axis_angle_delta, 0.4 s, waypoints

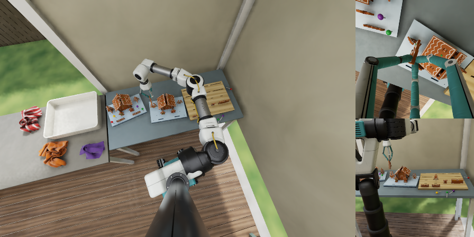R 644 -40 224, 0 0 -100, -23 -97 0, 1, tips 0 -11 198, 4 3 198, -4 3 198. Base. Camera 30 -26 1188, 33 -14 -93, -40 -92 0

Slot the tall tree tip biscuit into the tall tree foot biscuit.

position: 0.3 -0.2 -6.4; rotation: 0.55 -0.42 0.72 1.9; gripper: 2.0; thumb: 0.0 1.8 -0.7; index: -2.1 -1.3 -1.1; middle: 2.3 -1.4 -1.2
base: 0.0 0.0 0.0
